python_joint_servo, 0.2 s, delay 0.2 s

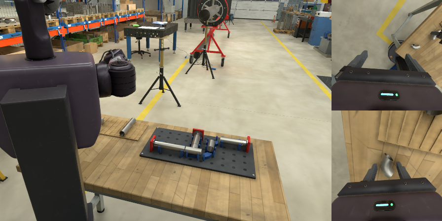R joints 89 9 -117 78 -63 4 -2, 489 -22 25, 0 0 -100, -29 -96 0, 56. L joints -20 135 23 111 -68 37 136, 441 328 309, 0 0 -100, 0 -100 0, 110. Torso joints 812. Base. Camera -690 -119 713, 85 -30 -44, -32 -95 3
right.servo_j([1.553, 0.149, -2.043, 1.366, -1.102, 0.076, -0.037])
right.gripper.move(0.056)
left.servo_j([-0.350, 2.362, 0.402, 1.943, -1.190, 0.644, 2.376])
left.gripper.move(0.110)
torso.move(0.812)
base.move(0.000, 0.000, 0.000)

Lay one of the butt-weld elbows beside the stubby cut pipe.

right.servo_j([1.538, 0.143, -2.050, 1.351, -1.092, 0.069, -0.042])
right.gripper.move(0.024)
